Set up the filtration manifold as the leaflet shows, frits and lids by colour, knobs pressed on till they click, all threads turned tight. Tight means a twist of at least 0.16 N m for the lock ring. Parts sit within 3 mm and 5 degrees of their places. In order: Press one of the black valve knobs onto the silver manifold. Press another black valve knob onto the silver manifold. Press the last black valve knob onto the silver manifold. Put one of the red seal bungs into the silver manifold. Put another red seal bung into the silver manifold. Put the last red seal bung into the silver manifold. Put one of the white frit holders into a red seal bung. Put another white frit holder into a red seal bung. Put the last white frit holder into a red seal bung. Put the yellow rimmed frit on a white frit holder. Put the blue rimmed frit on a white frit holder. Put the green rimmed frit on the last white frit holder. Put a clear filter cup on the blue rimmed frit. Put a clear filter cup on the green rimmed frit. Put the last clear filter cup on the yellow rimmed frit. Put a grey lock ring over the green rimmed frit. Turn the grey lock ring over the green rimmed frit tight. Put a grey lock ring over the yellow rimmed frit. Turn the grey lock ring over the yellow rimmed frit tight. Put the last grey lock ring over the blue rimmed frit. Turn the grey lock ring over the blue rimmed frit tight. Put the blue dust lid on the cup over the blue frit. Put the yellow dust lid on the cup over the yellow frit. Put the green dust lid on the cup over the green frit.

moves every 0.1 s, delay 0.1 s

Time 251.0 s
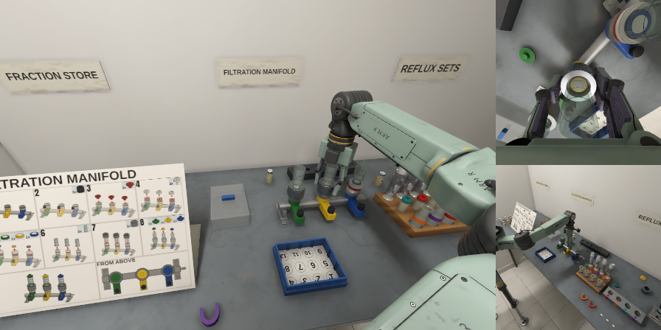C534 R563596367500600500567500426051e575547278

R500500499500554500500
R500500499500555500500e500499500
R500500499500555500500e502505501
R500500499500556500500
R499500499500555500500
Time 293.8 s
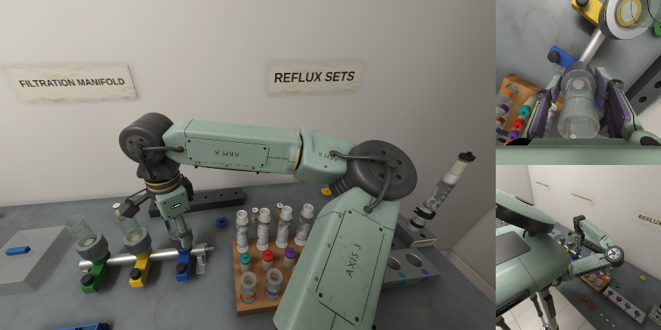C534 R460597322500600500446500584051e549548312

R499500500500554500500e500498499
R499500500500555500500e500500500
R499500500500555500500e499504503
R499500500500554500500e500500501
R500500500500555500500e500500500
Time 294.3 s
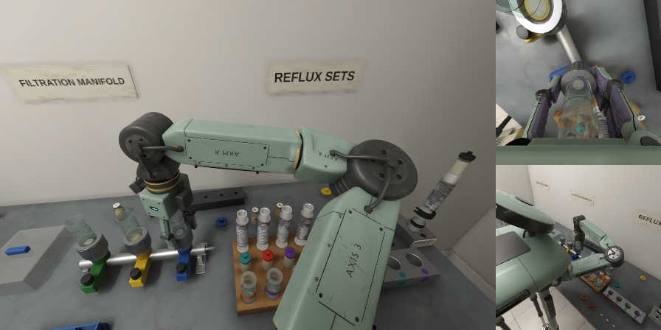C534 R460597322500600500538500592051e549548312

R500500500500555500500e500499499
R500500500500555500500e500498499
R500500500500555500500e500499500
R500500500500555500500e500502501
R500500500500554500500e500501500
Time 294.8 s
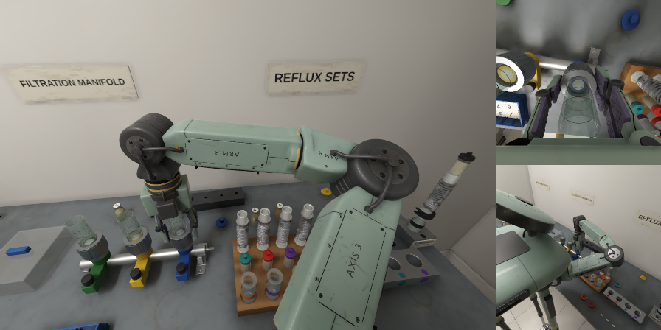C533 R460597322500600500598500520051e549547311

R500500500500555500500e500502501
R500500500500555500500e500497498
R500500500500555500500e500499499
R500500500500554500500e500493496
R500500500500554500500e500496498
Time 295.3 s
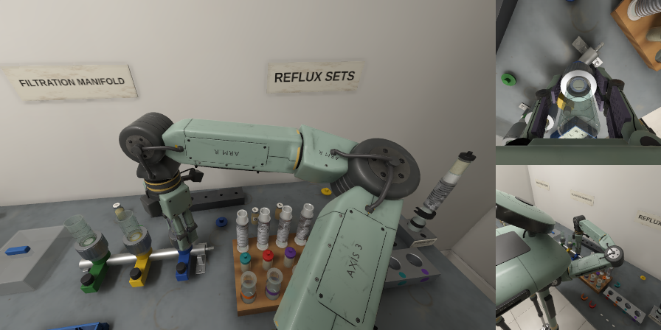C533 R460597322500600500571500430051e549547311

R500500500500543500500e500496498
R500500500500522500500
R500500500500506500500
hold
hold
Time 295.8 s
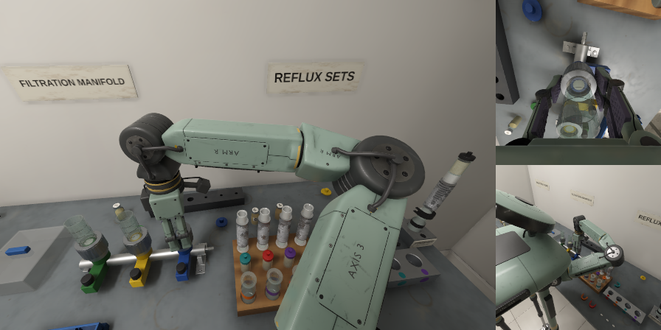C534 R460597322500600500530500405051e549545310

hold
R500500500500500500510
hold
hold
hold
R500500500500496500500
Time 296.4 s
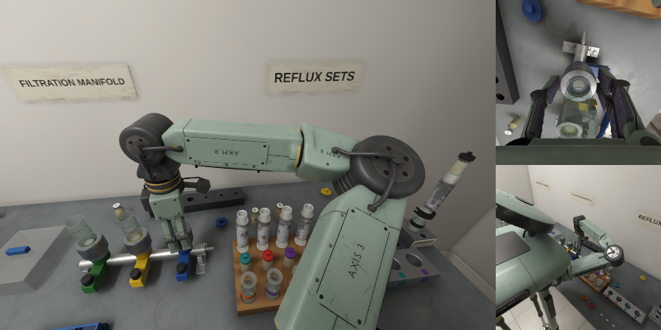C534 R460597322500600500530500405061e549545310

R500500500500478500500
R500500500500459500500
R500500500500447500500e497530517
R500500500500445500500e496527515
R500500500500445500500e497512507
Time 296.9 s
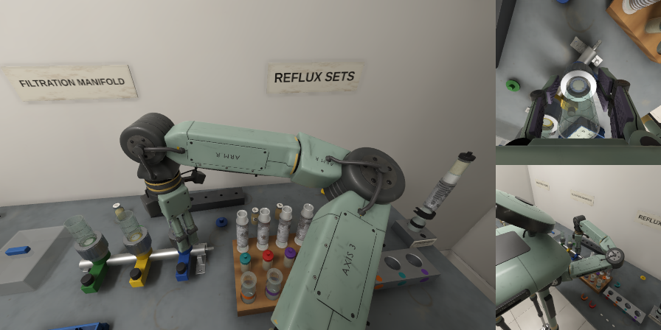C534 R460597322500600500578500437061e548552314

R500500500500445500500e499500500
R500500500500446500500e499500500
R500500500500447500500e500498499
R500500500501445500500e500501501
R500500499501445500500e500500500
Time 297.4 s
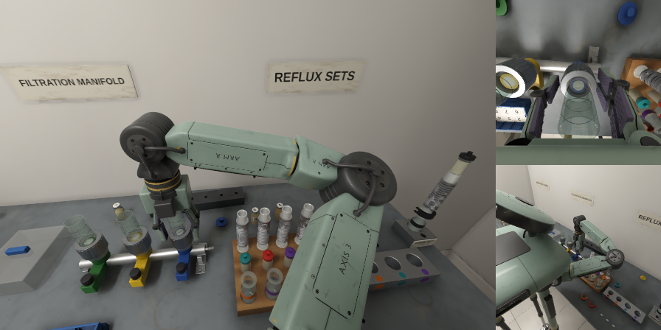C534 R460597322500600500596500529061e548556316

R500500500500446500500e500498499
R500500500500446500500e500501500
R500500500500446500500e500500500
R500501500500445500500e499502501
R500500500500446500500e500500500
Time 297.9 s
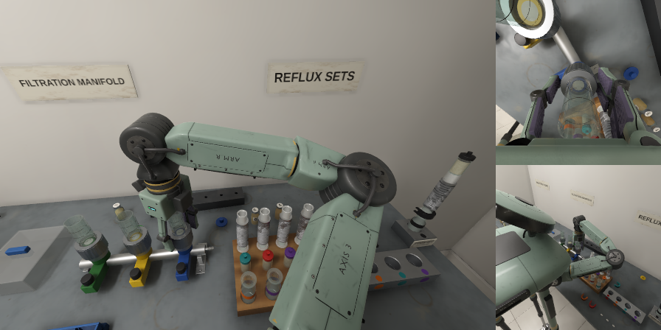C534 R460597322500600500530500595061e548556316

R500500500500445500500e500498499
R500499500500445500500e499499500
R500500500500445500500e500498499
R500500500500446500500e499501501
R501500500500445500500e500500500
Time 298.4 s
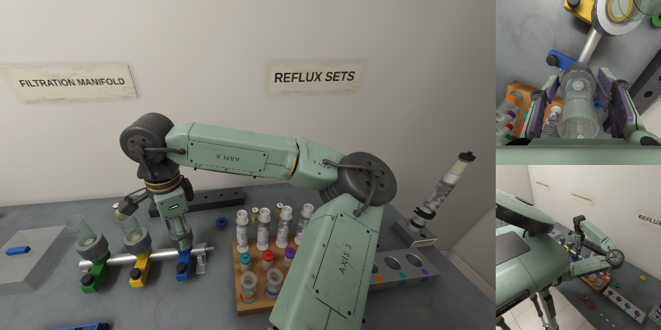C534 R460597322500600500438500578061e548556316

R500500500500445500500e500500500
R500500500500446500500e499502501
R500500500500446500500e500498499
R500500500500446500500e500500500
R500500500501446500500e500500500
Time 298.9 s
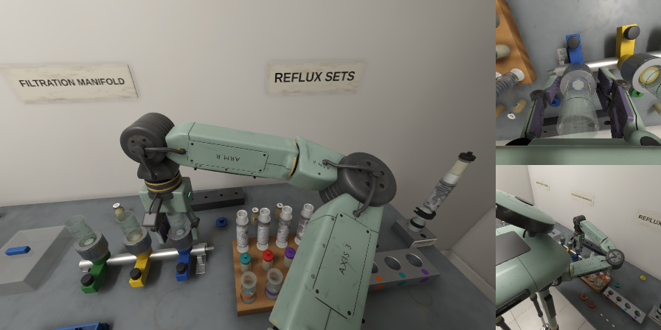C534 R460597322500600500400500492061e548556316

R500500500500446500500e500500500
R500500500500446500500e499501501
R500500500500449500500
R500500500500466500500
hold
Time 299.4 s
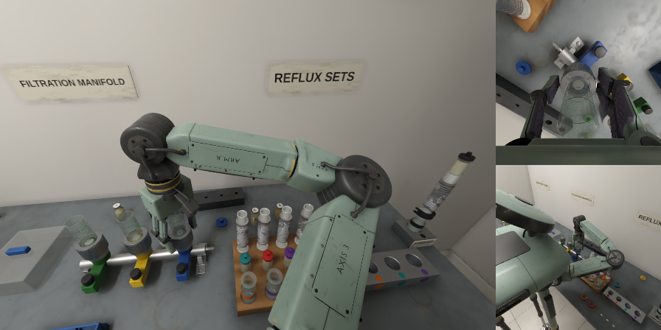C533 R460597322500600500446500416061e547558317

hold
hold
R500500500500500500477
hold
R500500500
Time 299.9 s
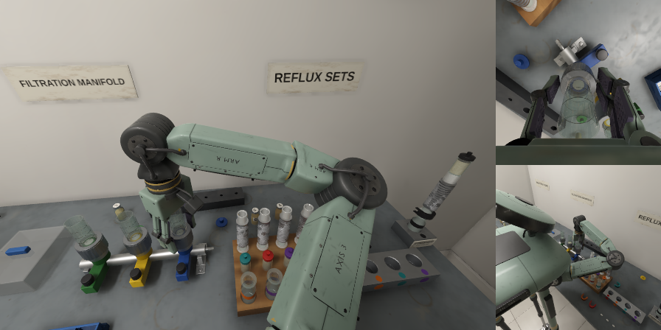C534 R460597322500600500450500413058e547560318

hold
hold
hold
hold
hold
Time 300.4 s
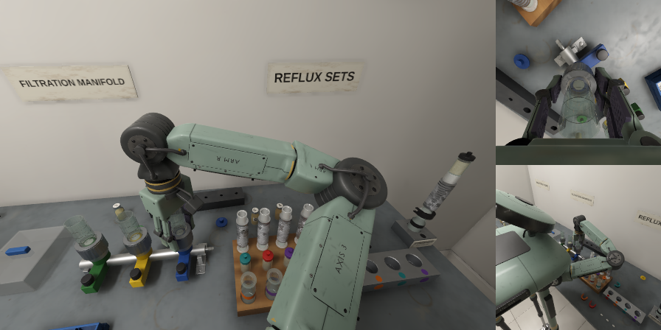C534 R460597322500600500450500413051e547560318

R499501500500512500500
R499501500500532500500e504481490
R499501500500548500500
R499501500500554500500
R499501500500556500500e503478488
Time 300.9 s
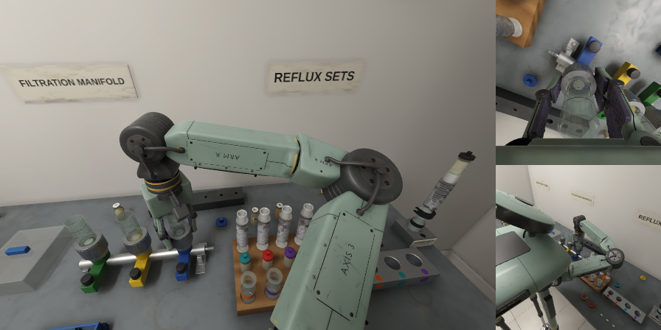C533 R460596322500600500415500447051e548553315

R499501500500554500500e501487493
R499501500500555500500e500497499
R499501500500555500500e500497498
R499501500500554500500e500500500
R499501500500555500500e499505503
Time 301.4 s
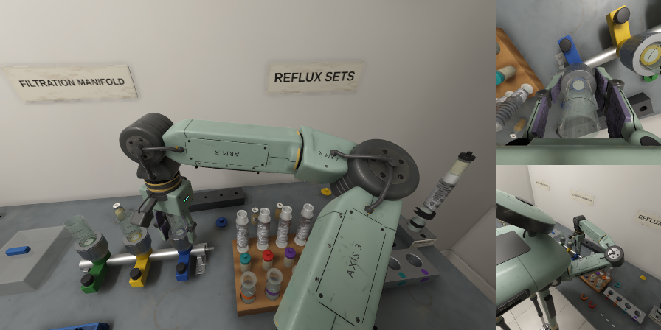C534 R460597322500600500408500539051e549547311

R500501500500555500500e500501501
R500501500500556500500e500500500
R500501500500555500500e500500500
R500501500500555500500e500499499
R500501500500555500500e500500500
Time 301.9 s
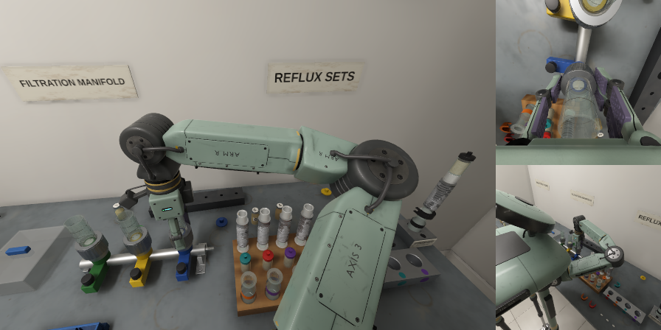C534 R460597322500600500481500598051e549548311

R500501500500555500500e500503502
R500501500500554500500e500501501
R500501500500554500500e500502501
R500501500500555500500e500498498
R500501500500554500500e500500500
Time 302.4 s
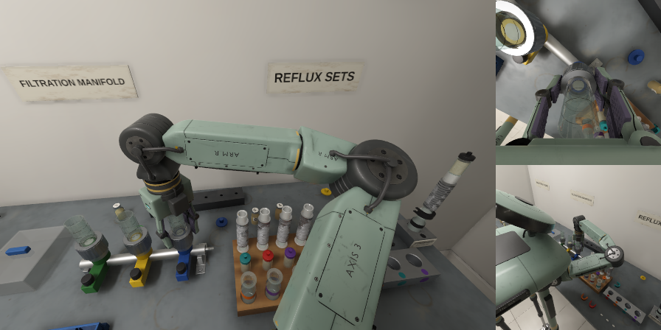C533 R460597322500600500571500571051e549548312

R500501500500555500500e501500500
R500500500500555500500e500500500
R500500500500555500500e500502501
R500500500500554500500e500502501
R500500500500554500500e501499499
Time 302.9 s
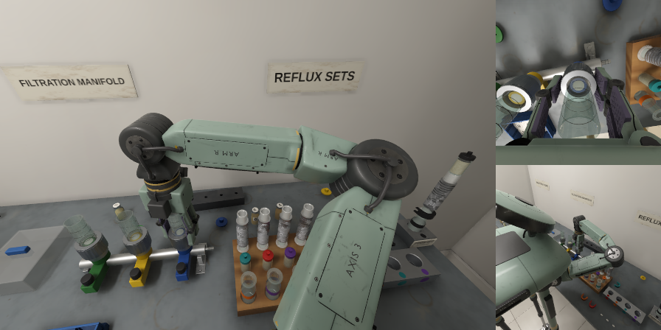C534 R460597322500600500598500480051e549547311

R500500499500554500500e501500500
R500500499500556500500e501495497
R500500499500556500500e501485491
R499500500500545500500e501487492
R500500499500525500500
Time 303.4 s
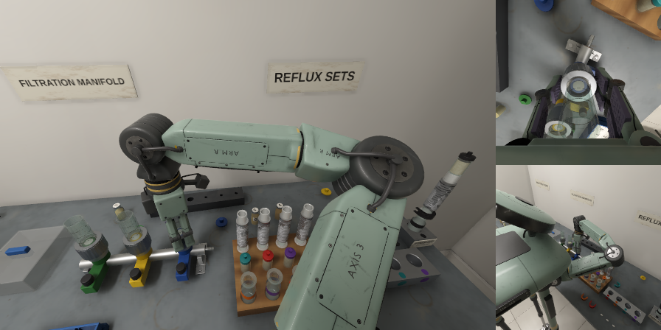C534 R460597322500600500542500409052e549545310

hold
hold
R501500500500502500510
hold
R500500500500501500500
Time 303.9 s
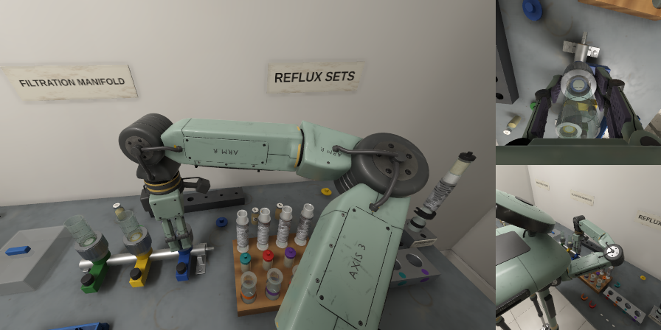C534 R460597322500600500530500405053e549544309

hold
R500499500
R500490500
R500478500
R500464500e496489496
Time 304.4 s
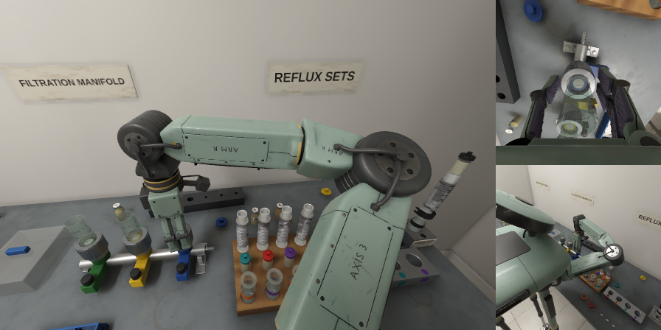C534 R460594322500600500530500405061e549543309

R501455500e494486495
R500453500e493484494
R501457500500500500475e493484493
R507467499e499490493
R515477499500499500500
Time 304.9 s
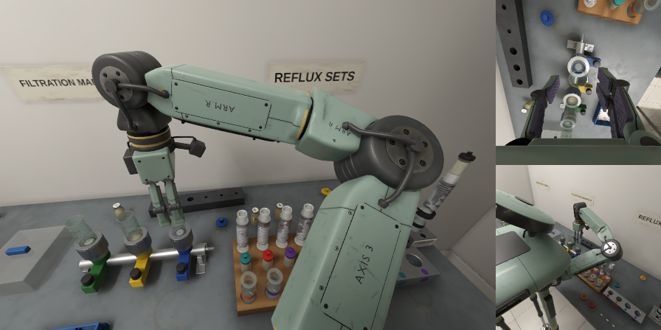C533 R460572322500600500530500405058e546536306

R524490501
R529501505500498500500
R528515514499498499500
R522526524500498499500
R516536533500498499500e511528509
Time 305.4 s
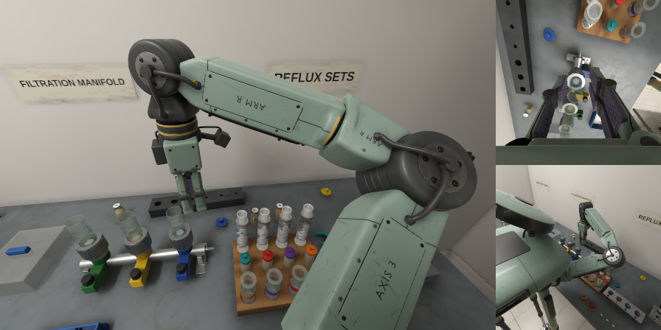C533 R473572326500600500533500405036e554539302

R512540537500498500500
R508542538500498500500
R506543538500498500500
R505543535501497500500
R504543531
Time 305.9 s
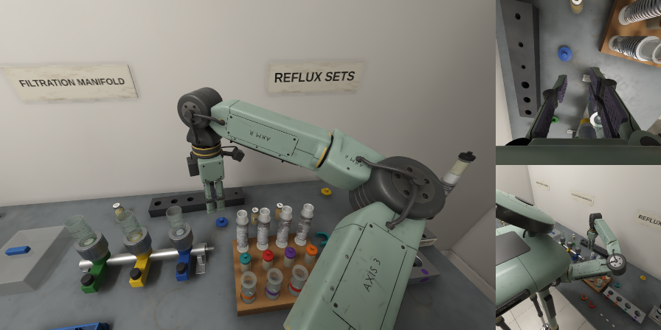C533 R478593344500600499536499407036e557552307

R503537522501498500500
R501531513
R500520505e502513503
R500511501
R500505500
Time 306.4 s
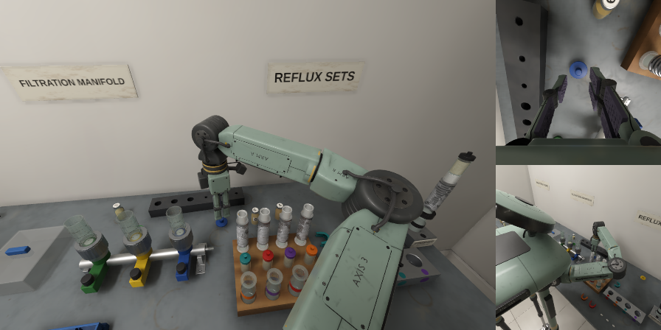C534 R479609352500600499539500408036e558562311

hold
hold
hold
R500506500
R500514500
R500518500
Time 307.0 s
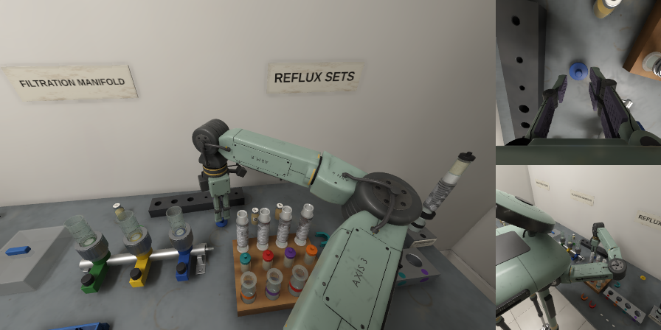C533 R479611352500600500539500408036e558563311

R500517500500500500487
R500515499
R500511500
R500506500
hold
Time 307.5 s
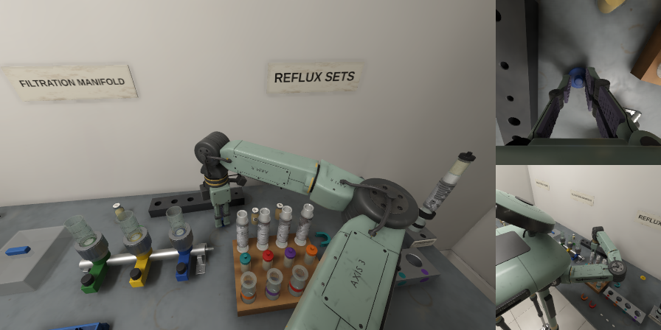C534 R479619352500600500539500408023e559567311

hold
R500499500500500500485
hold
hold
hold
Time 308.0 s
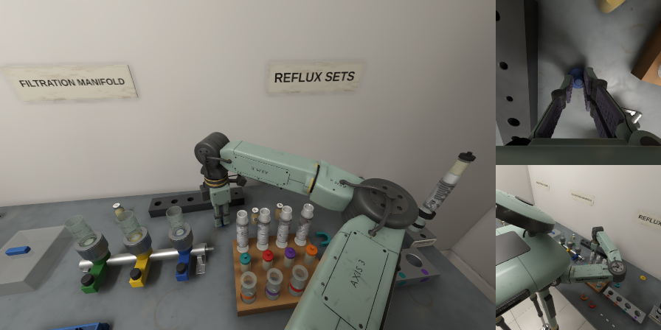C534 R479619352500600500539500408014e559567311

hold
hold
R500500500500500500496
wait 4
R500489500
R499477500
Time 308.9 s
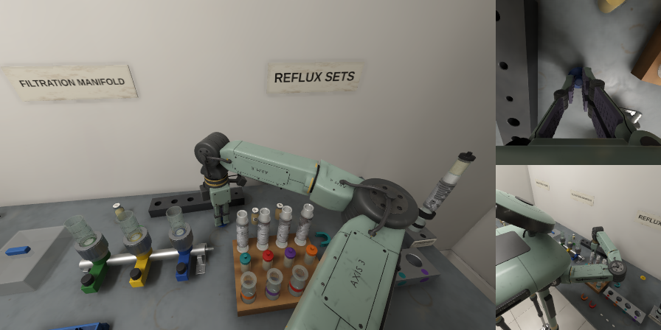C534 R479619352500600500539500408012e559567311

R493463497
R486456494
R480450492e482475506
R478449491e479475507
R476448489e477473506
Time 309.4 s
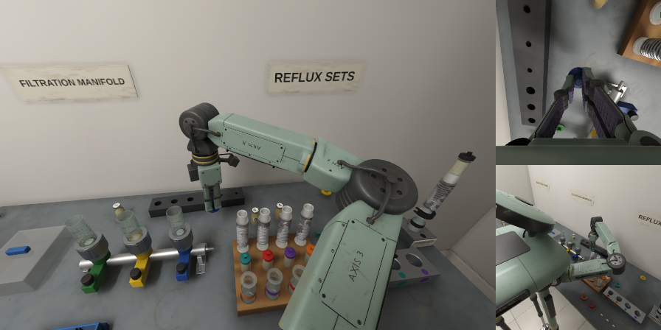C533 R473597350500600500539500408012e554557312

R475449486
R476451480
R479456473
R484465464
R490476458500500500500e497484491
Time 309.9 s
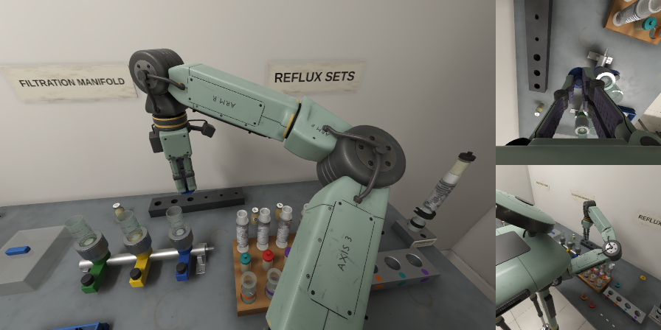C534 R461572339500600500539500408012e543542313

R496488460e503491492
R500496466
R501501478
R501501489
R500501496
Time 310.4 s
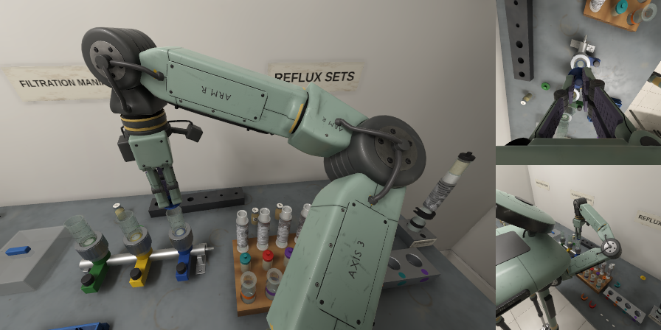C533 R460568323500600501539501408012e544537308

hold
R500500499
hold
R500500500
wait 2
R501507501
R501513501
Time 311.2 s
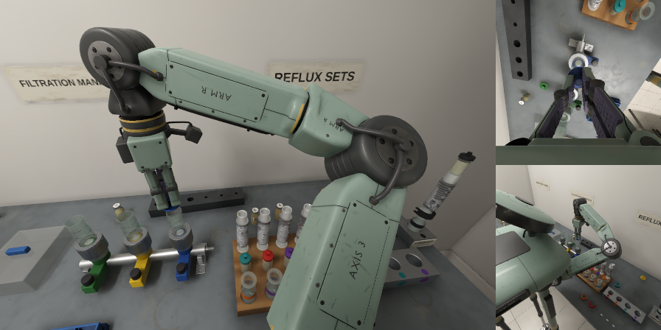C534 R460568322500600500539500408012e544536308

R501514501
R500511501
R500507500
hold
hold
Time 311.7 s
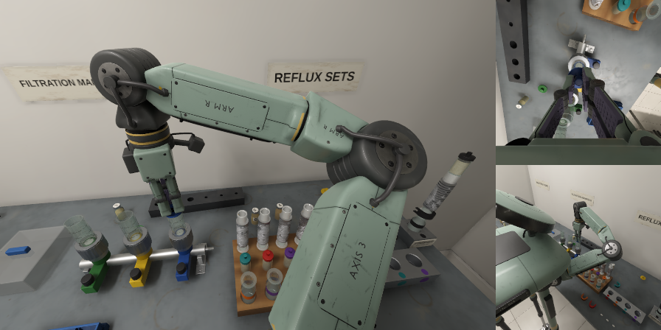C533 R460573322500600500539500408012e545538309

R500501500500500500511
hold
R500501500
hold
R500499500
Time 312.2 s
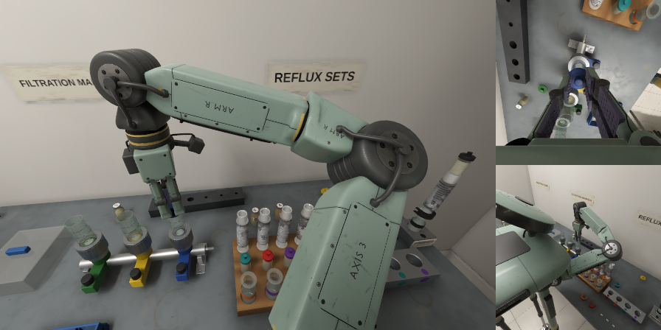C534 R460574322500600500538500408023e545539309

R500491500
R501483502500500500513
R507484510e499500500
R514491520500499500500
R522496531
